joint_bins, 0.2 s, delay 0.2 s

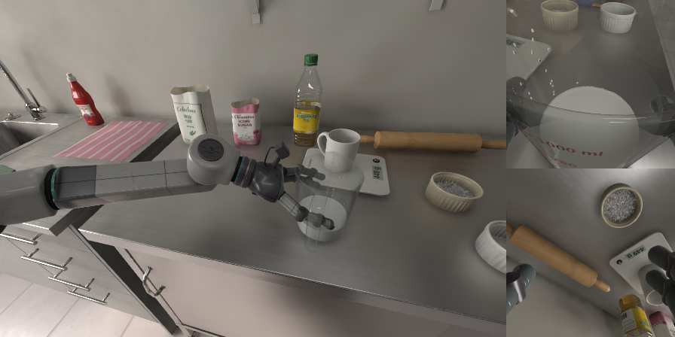R joints 142 35 -115 36 -59 101 45, 738 -359 264, 17 19 -97, -73 68 0, 97, tips 0 -58 145, 12 57 147, -12 57 147. L joints 115 54 -108 110 -29 28 -157, 579 -2 76, 14 -90 -42, -99 -17 3, 105, tips 0 62 146, 12 -62 147, -12 -59 147. Torso joints 131. Camera 249 25 397, 76 25 -60, 26 -96 -8

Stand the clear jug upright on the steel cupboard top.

128 128 128 128 128 128 128 198 128 128 128 128 128 128 128 128 128 128 129 128 128 128 128 128 220 128 131 128 128 124 128 128 124 128 128
